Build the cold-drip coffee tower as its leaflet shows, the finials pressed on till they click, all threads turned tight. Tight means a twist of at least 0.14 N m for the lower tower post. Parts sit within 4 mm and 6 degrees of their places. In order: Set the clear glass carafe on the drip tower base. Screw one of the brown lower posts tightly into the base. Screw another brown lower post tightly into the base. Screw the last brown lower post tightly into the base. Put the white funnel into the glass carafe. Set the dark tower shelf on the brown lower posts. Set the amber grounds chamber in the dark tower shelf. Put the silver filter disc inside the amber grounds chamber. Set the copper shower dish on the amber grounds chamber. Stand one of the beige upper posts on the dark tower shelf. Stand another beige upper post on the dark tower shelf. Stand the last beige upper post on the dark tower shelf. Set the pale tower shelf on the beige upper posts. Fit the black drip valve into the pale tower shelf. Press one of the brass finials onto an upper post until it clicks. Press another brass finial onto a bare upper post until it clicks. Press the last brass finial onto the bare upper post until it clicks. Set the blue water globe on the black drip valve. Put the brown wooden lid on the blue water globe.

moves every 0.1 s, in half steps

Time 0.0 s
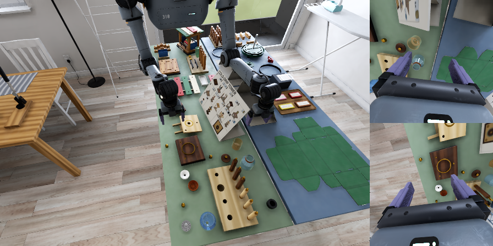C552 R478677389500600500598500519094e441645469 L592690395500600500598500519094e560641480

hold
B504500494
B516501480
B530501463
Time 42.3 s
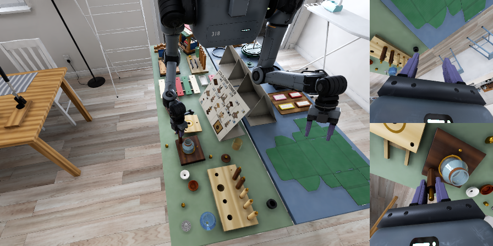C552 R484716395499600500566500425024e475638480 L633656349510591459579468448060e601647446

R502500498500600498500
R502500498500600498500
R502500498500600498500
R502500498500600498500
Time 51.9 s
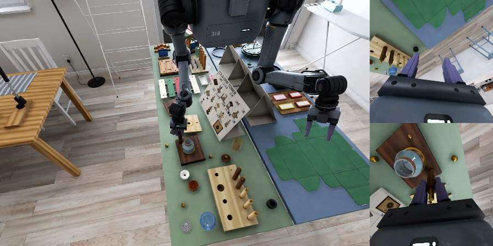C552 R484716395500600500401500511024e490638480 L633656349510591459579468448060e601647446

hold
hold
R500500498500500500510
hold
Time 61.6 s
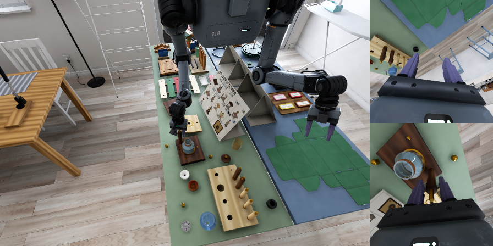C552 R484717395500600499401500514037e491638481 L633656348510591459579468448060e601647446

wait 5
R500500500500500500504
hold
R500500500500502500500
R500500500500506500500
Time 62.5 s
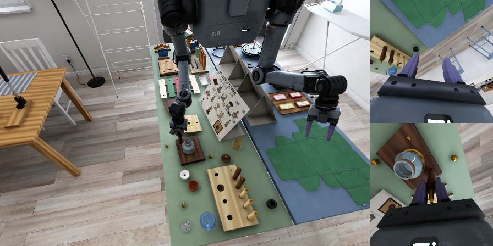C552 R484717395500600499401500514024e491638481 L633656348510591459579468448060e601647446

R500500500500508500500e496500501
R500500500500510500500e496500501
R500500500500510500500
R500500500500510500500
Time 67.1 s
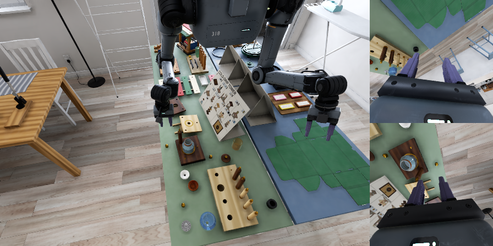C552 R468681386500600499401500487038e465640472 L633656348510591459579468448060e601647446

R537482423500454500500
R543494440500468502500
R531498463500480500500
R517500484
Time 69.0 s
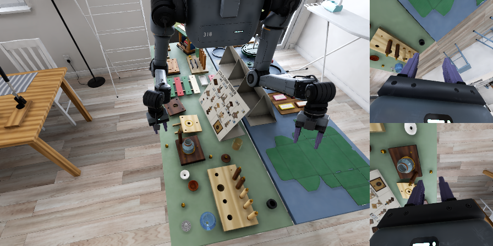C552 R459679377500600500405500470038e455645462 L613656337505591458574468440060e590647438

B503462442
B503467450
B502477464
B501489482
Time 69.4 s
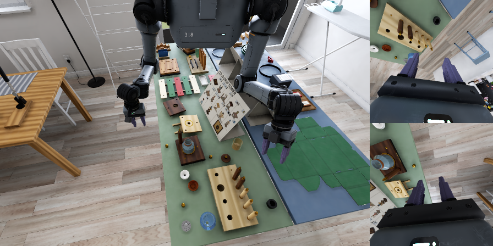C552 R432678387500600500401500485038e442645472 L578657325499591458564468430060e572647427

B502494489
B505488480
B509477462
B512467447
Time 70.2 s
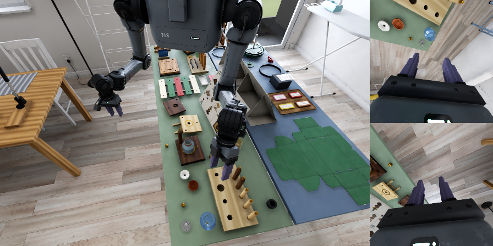C552 R395679406500600500400500509038e426645486 L522657310489591460545468416060e541647411

B503490484
hold
hold
hold
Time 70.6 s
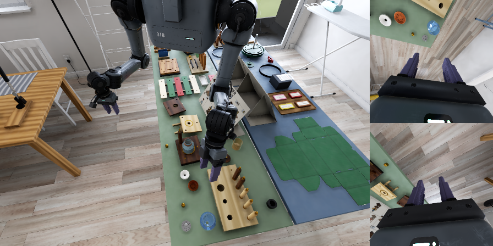C552 R392679408500600500401500512038e424645488 L517656309488591460542468415060e537647410

hold
hold
L514500498503498500482
L532502493507494499500
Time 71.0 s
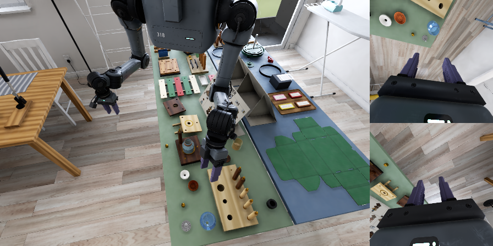C552 R392679408500600500401500512038e424645488 L518656309488591461543469415060e536647409

L559504488513492496500
L584510486517488495500
L604530496520484495500
L613552512522482494500
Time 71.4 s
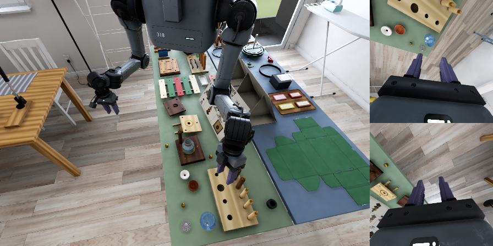C552 R392679408500600500401500512038e424645488 L535660307493596472550479416042e536646404

L604572541524482494500
L590584570526482496500
L569590592524482497500
L551588599521484497500
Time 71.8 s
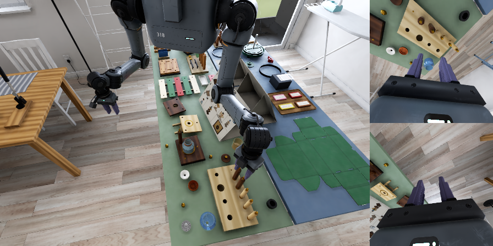C552 R392679408500600500401500512038e424645488 L555678321499599490561492421042e541648412

L532582584517488498500
L521574559513492499500
L511556530507494499500
L504534513
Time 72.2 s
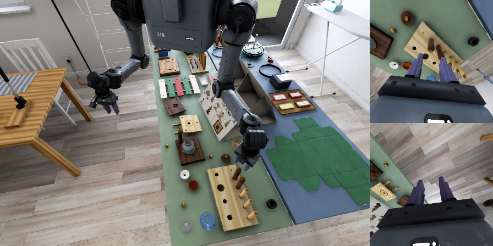C552 R392679408500600500401500512038e424645488 L560693334500600499566500425042e544649423

L500516503
L500504500
hold
hold
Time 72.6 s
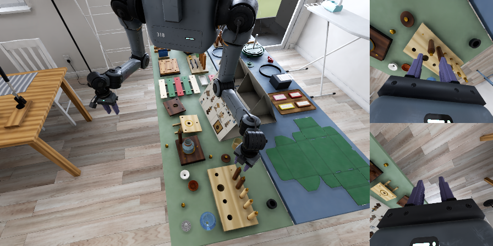C552 R392679408500600500401500512038e424645488 L561696335500600500566500425042e544649423

L500506500501500501500
L501516501
L503530503
L503542503
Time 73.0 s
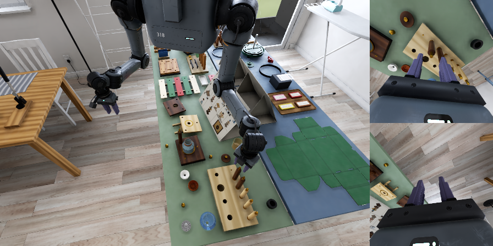C552 R392679408500600500401500512038e424645488 L561698335500600500566501425042e545649424

L501548501
L500550500
L499550501
L500546500
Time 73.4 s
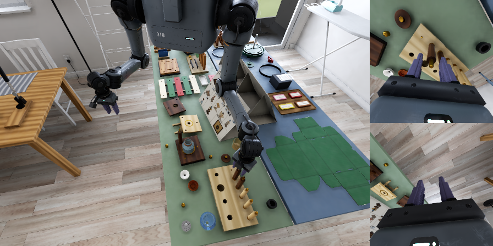C552 R392679408500600500401500512038e424645488 L561711336500600500566501425042e548649424

L500532500
L500518500
L500510500
hold
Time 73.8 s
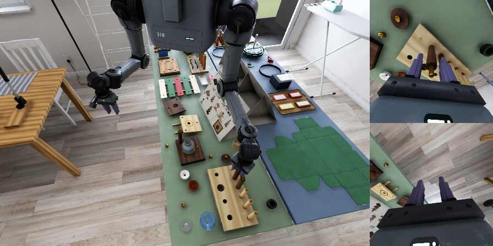C552 R392679408500600500401500512038e424645488 L561716336500600500566500425042e549649424

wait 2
L500500500500500500460
L500500500500500500460
L500500500500500500460
hold
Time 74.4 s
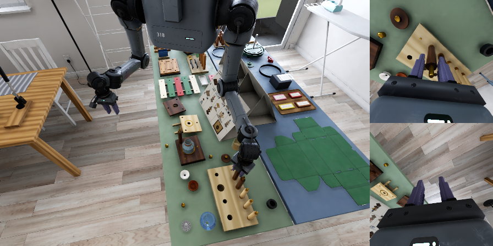C552 R392679408500600500401500512038e424645488 L561716336500600500566500425027e549649424

L500500500500500500473
hold
hold
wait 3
L500486500
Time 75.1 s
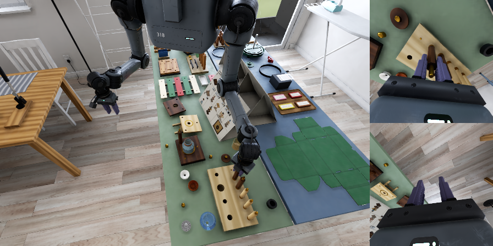C552 R392679408500600500401500512038e424645488 L561716336500600500567500425024e549649424

L500472500
L499456499
L496448501500498500500
L483462508500492500500
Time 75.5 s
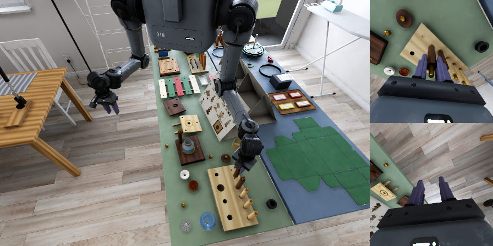C552 R392679408500600500401500512038e424645488 L560706336500600500568500426024e547649425

L465482515501486499500
L442494525501476499500
L425498533500464500500
L410500540499454501500
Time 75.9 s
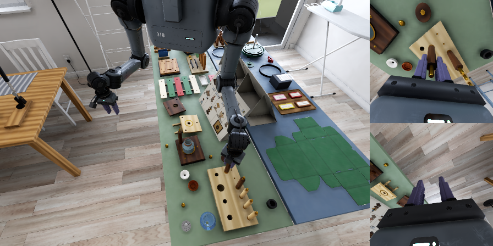C552 R392679408500600500401500512038e424645488 L546705342500600500583500444024e548648431

L400500544499446501500
L398500545501440501500
L398500545501434501500
L397498544500432500500
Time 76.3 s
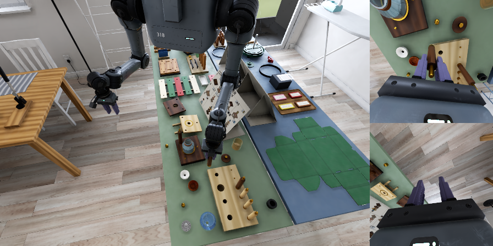C552 R392679408500600500401500512038e424645488 L526705351500600500598500482024e555648437

L397500544500434500500
L399500543500442503500
L401500543500448503500
L413498538500458500500
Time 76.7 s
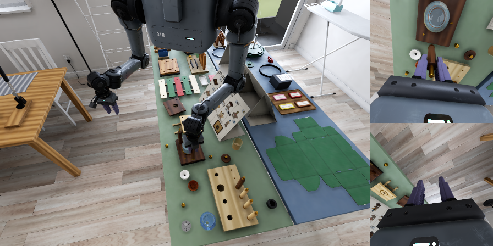C552 R392679408500600500401500512038e424645488 L501705362500600500595500531024e560648431

L432498529500468500500
L455500519501478501500
L471504513501486501500
L486512505500494500500
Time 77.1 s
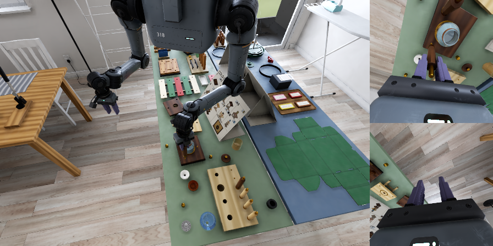C552 R392679408500600500401500512038e424645488 L492705366500600500589500545024e558648426

L496518501
L501512499
hold
hold
hold
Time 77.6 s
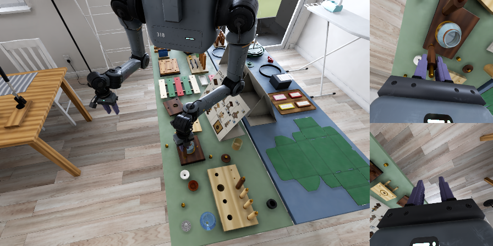C552 R392679408500600500401500512038e424645488 L492708366500600500589500545024e557648427

L500502500
L500506500
L500510503
L500510503
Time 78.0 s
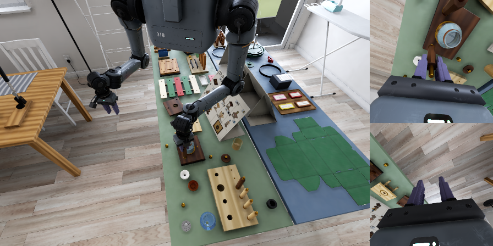C552 R392679408500600500401500512038e424645488 L492709366500600500589500545024e557648427

L500510500
L500510500
L500512500
L500512500
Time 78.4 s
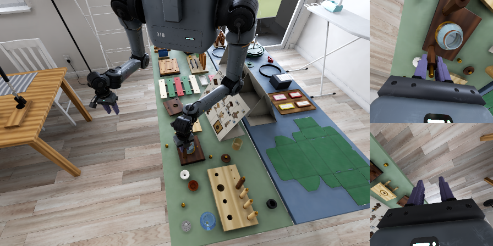C552 R392679408500600500401500512038e424645488 L492712367500600500589500545024e556648428

L500510500499500501500
L500510500
L500510500
L500510500
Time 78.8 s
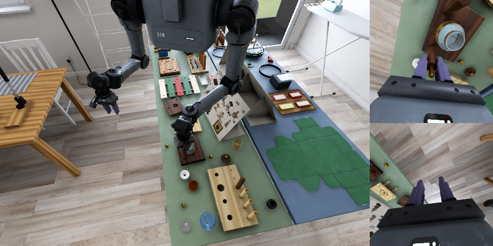C552 R392679408500600500401500512038e424645488 L492714366500600499589501545024e555648429

L500510500
L500510500
L500506500
L500500500
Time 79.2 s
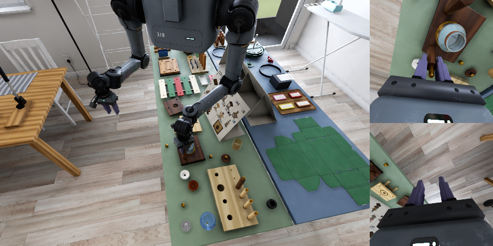C552 R392679408500600500401500512038e424645488 L492715367500600500589500545024e554648429

hold
hold
hold
hold
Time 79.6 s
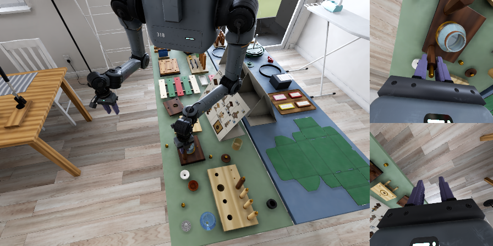C552 R392679408500600500401500512038e424645488 L492715367500600500589500545024e554649429

hold
L501500499500502500500
L501500499500516500500
L501500499500534500500
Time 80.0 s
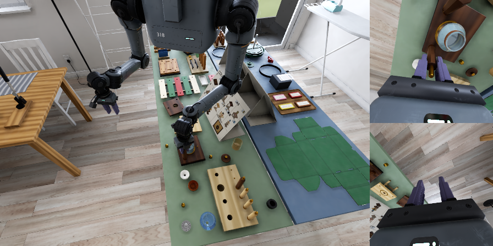C552 R392679408500600500401500512038e424645488 L492715367500600500592500540024e554648429

L501502499500558500500
L501504499499578499500
L501504499499588499500
L501504499500590500500
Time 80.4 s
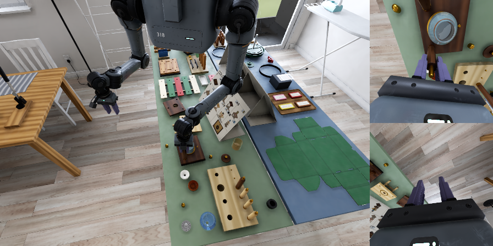C552 R392679408500600500401500512038e424645488 L492715367500600500599500486024e556648430

L501504499499588499500
L501504499499590499500
L501502499499590499500
L500502500499590499500
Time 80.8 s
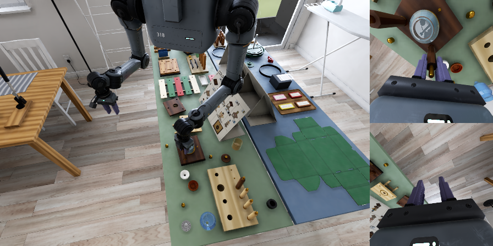C552 R392679408500600500401500512038e424645488 L492715367500600500568500426024e556648429

L500502500499588499500
L501502499499588499500
L500502500499590499500
L500502500499590499500
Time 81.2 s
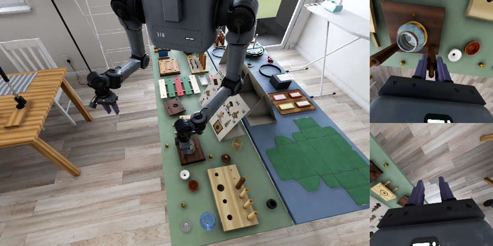C552 R392679408500600500401500512038e424645488 L492715367500600500506500400024e556649427

L500504500499588499500
L500502500497588500500
L500502500497588500500
L500502500499590499500
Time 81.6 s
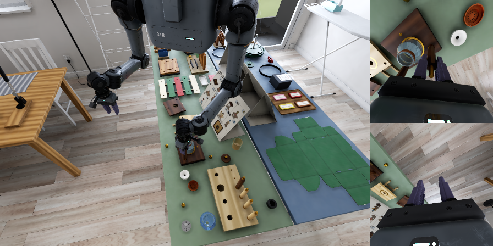C552 R392679408500600500401500512038e424645488 L492715366500600500442500418024e554649424

L500502500497590500500
L500502500497588500500
L500502500500588500500
L500502500500590500500
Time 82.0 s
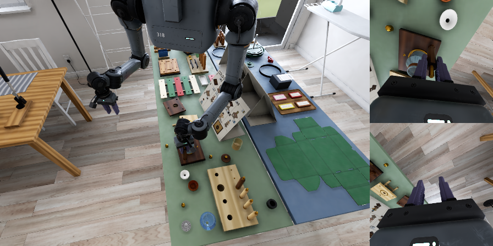C552 R392679408500600500401500512038e424645488 L492715366500600500404500473024e553649417

L500502500497590500500
L500502500497588500500
L500502500500588500500
L501502501500590500500
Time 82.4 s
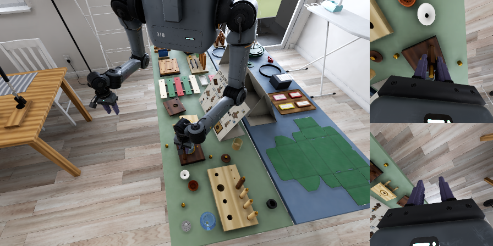C552 R392679408500600500401500512038e424645488 L492715366500600500409500540024e556647405

L501502501499590501500
L500502500499588499500
L500502500499588499500
L501502501500588500500
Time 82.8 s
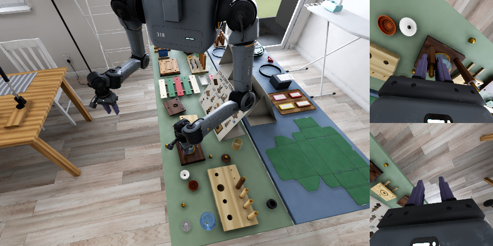C552 R392679408500600500401500512038e424645488 L492716366499600500455500589024e561642392

L501502501499590499500
L503502500499584499500
L503502500499564499500
L501504499499542499500
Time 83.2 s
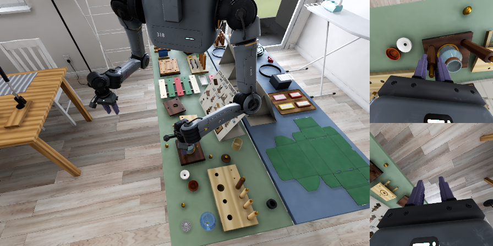C552 R392679408500600500401500512038e424645488 L492716367499600500514500599024e564638384

L501504499499520499500
hold
hold
L500500500500500500500
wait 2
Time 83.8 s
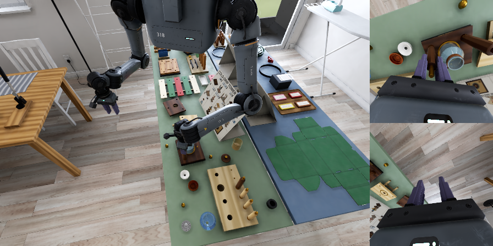C552 R392679408500600500401500512038e424645488 L492716367499600500524500597024e564638382

hold
L500500500500498500510
hold
L500500500500500500500
hold
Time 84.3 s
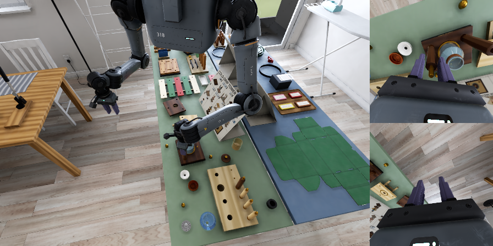C552 R392679408500600500401500512038e424645488 L492716367500600500524500597034e564638383

hold
hold
L500500500500496500500
L500502500499482499500
L500504500499464499500
